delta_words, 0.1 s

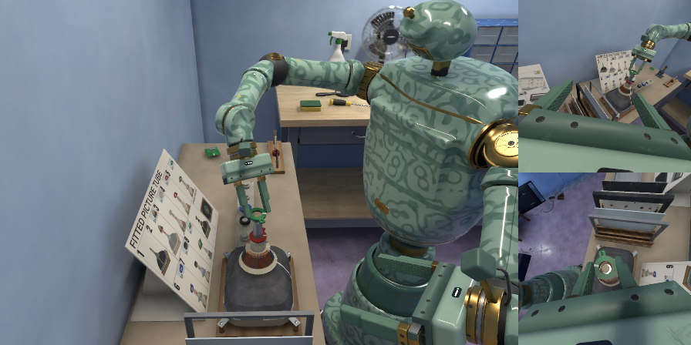R -8 541 657, 23 79 -57, -92 -1 -40, 38. L 148 410 334, -77 31 56, 61 7 79, 110. Base. Camera 1620, 0 56 83, 100 1 0

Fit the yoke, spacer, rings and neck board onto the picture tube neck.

R right 1 down 7 away 1 tipaway 0 close 10 L right 0 B500500500
